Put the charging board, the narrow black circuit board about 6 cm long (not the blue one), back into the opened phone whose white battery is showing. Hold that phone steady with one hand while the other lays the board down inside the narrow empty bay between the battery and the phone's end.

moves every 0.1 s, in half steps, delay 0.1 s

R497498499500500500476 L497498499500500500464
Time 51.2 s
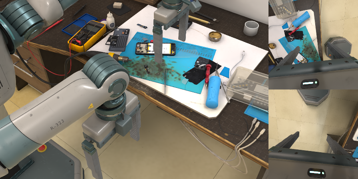C546 R482680362500600500563500578128e410625319 L523686468500600500437500422128e486635543

R503506516505508496500 L497500512500498500500
R511516541515520489500 L494506531500492500500
R523532579527540482500 L493516560500486500500
R535544613542556476500 L490528585500478500500
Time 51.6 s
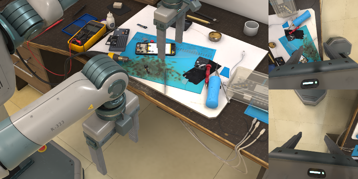C546 R483682366503600504567496574104e410626319 L523686470500600500439500421092e486636544

R543554641554568473500e504572479 L491538602500474500500
R547558652563574475500 L490546609500472500500
R550558657569574479500 L488552609502472499500
R548556658574574484500 L488554609502472499500e443596555
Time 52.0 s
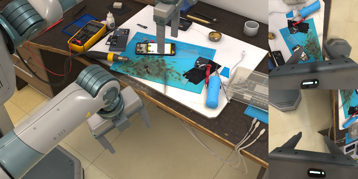C546 R490690386521594525585470542104e410635316 L522692485500600499450499413092e479649553

R549554660578570489500 L489558607502470499500e439582550
R548552658584566493500 L489562607502470499500e431566551
R546552659588560497500 L489566607502470499500e424550552
R545550657590556501500 L489568602502470499500e423530550
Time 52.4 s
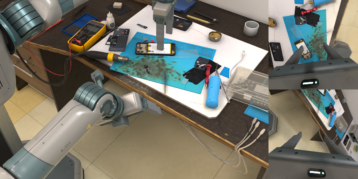C546 R498699410541577549590457493104e412652315 L521702502500600499464499407092e470663561

R539544642584546503500 L491564591502474499500e428510546
R532536621573536504500 L492558573502478499500e441498536
R526528597562528504500e494666563 L494550557502482499500e457496527
R523524586556522504500e484688585 L494546548502484499500
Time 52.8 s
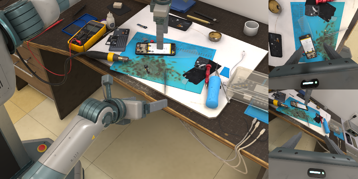C546 R505706431553554565584471455104e414677321 L520712515500600500477500403092e458667568

R523528586557520506500e473708609 L495552544500484500500
R526530591560520507500e463706633 L496560541500482500500
R525530585553518508500e462674636 L495560535500484500500
R520526572539512505500e467630623 L495554524500488500500
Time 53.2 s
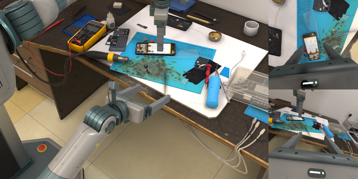C546 R509711445559535573580490440104e411706335 L519721522500600500486500401092e452668572

R514516548523508503500e479580589 L497538512
Re488542553
hold
R499500503
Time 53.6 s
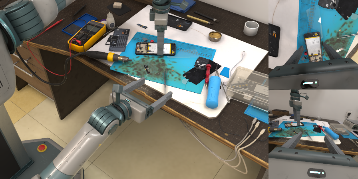C546 R511714453562526574577500436104e407722351 L519727525500600500490500401092e450670573

hold
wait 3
R496496500 L497496499
R496494500 L495494498
hold
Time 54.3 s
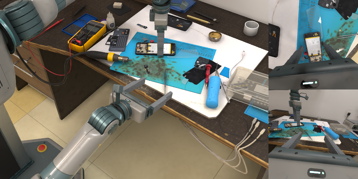C546 R511714453562526574577500436104e407723352 L519727524500600500490500401092e450669573

R496496500
hold
hold
L498504501
L498510501
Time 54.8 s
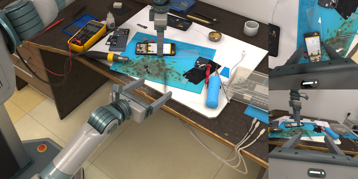C546 R511714453562526574577500436104e407723352 L519727524500600500490500401092e450670573

L500514500
L499516498
L499514498
L497510499
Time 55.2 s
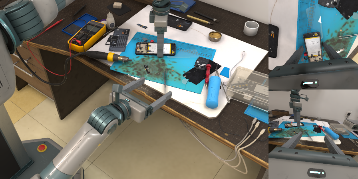C546 R511714453562526574577500436104e407723352 L519729524500600500490500401092e450669573

hold
hold
L498498501499500498500
L498498501499500498494
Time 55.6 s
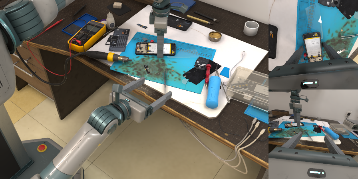C546 R511714453562526574577500436104e407723352 L519731524500600500490500401092e450669573

hold
L497498499500500500494
hold
L497498499502500499494
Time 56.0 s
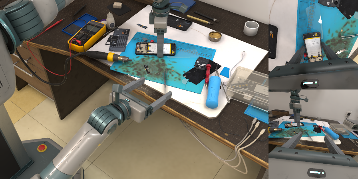C546 R511714453562526574577500436104e407723352 L519731524500600500490500401080e449670573

hold
L498496501500500500494
hold
hold
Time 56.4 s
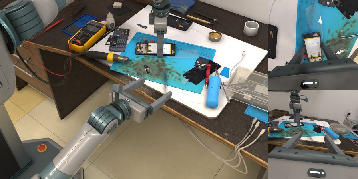C546 R511714453562526574577500436104e407723352 L519731524500600500490500401076e449669573

hold
hold
L498482496502492499500
L501464491502482499500
L510436472500466500500
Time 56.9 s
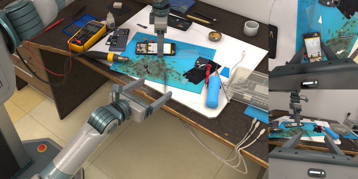C546 R511714453562526574577500436104e407723352 L519731524500600500491500400076e449669573

L521418448500450500500
L532420417500438500500
L541434393500434500500
L543458377500432500500
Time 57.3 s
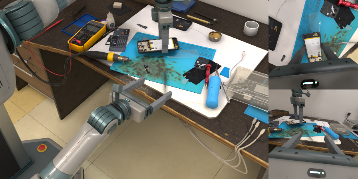C546 R511714453562526574577500436104e407723352 L522720518500600500513500401076e456666570

L542476369499432498500
L538490364499430498500
R498498501 L532500365499432498500
R507500510e504506524 L519504372497436499500
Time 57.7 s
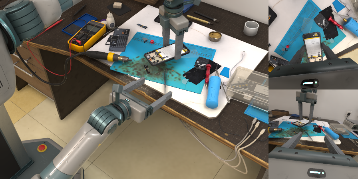C546 R511714453562526574577500436104e407723352 L529716499500600501548501412076e471658560

R516506522e507512547 L506508387498444501500
R529510538e516508563 L494506409497458499500
R538516549 L485504435498472501500
R541518554 L485500459
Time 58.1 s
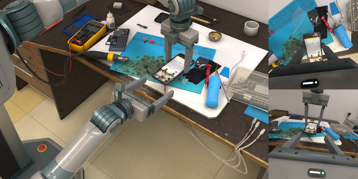C546 R513714456562526574577500436104e408724357 L532717480500600501573500431076e483653550

R540516553e535472546 L489498479500492500500
R533512542e533466527
R524508531499500498493e530464513
R514504518e520476507
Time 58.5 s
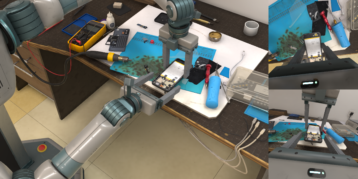C546 R520717464561526575577500436104e412722365 L530718475500600501577500436076e485652547

R506500508499500498493
hold
R497498499500500500493
hold
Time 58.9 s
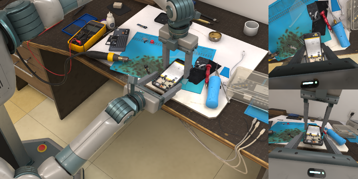C546 R522718466562526574577500436092e414719365 L530718475500600501577500437076e485652547

R497498499500500500493
hold
R496496502500500500493
hold
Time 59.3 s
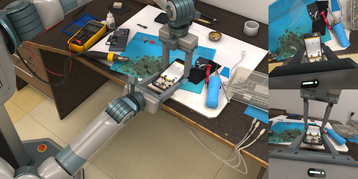C546 R522718466562526574577500436078e414719365 L530718475500600501577500437076e485652547

R496496500
hold
R497496499500500500493
R497496499500500500504
hold
hold
R496498502 L498496501
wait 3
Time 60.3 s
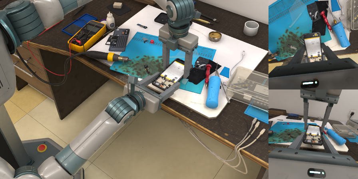C546 R522718466562526574577500436076e414719365 L530717475500600501577500436076e485652547

L497496499499500498516
hold
R497496499 L497498499
L497498499500500500500
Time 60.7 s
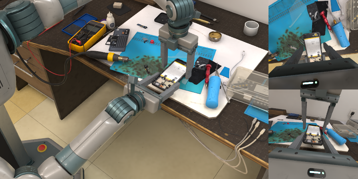C546 R522719466561526574577500436076e414719365 L530717475501600500577500436092e485652547

L497496499500502500500
L496488502500512500500
L494476502500526500500
L487460510500552500500
L476448519500574500493
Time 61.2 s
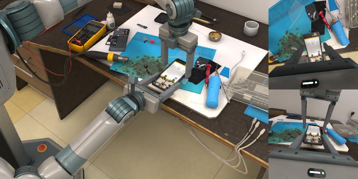C546 R522719466561526574577500436076e414719365 L530716476501600500572500431092e485652548

L462446529500590500500
L452454540500596500493
L443468546501600502500
L439482550501600502493
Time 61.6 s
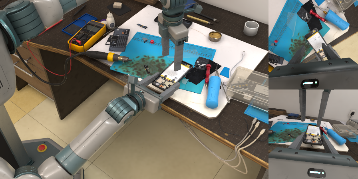C546 R522719466561526574577500436076e414719365 L525708480501600500534499406078e481653551

L438496553503600501500
Re501498502 L438508553502600499493e446534547
L439518552502600499500e443540546
L441526549500602500493
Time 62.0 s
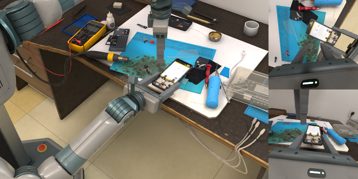C546 R522718466561526574577500436076e414719365 L516708488501600500481500402064e474656558

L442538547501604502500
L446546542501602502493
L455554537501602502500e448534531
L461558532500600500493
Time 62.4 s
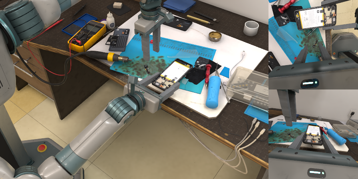C546 R522719466561526574577500436076e414719365 L507714495500600500433500426050e464663565

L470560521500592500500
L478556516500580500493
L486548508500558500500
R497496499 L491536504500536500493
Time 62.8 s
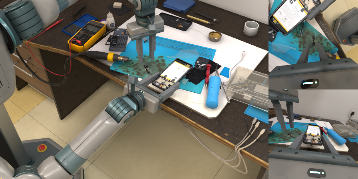C546 R522719466561526574577500436076e414718365 L503723499500600500406500466036e457667569

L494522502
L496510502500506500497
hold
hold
